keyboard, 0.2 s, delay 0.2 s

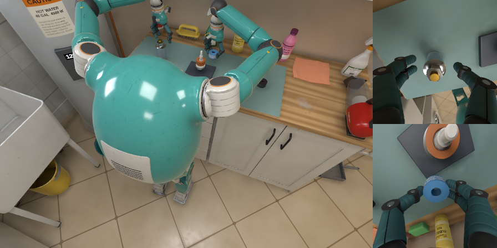R 140 649 890, 2 100 6, -65 -3 76, 38, tips 0 -27 145, 12 28 147, -12 28 146. L -130 615 981, 5 100 6, 77 0 -64, 72, tips 0 46 145, 12 -43 146, -12 -44 147. Base. Camera 1638, -1 83 56, 100 1 0

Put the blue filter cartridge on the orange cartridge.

R> a9 r23 s19 x15
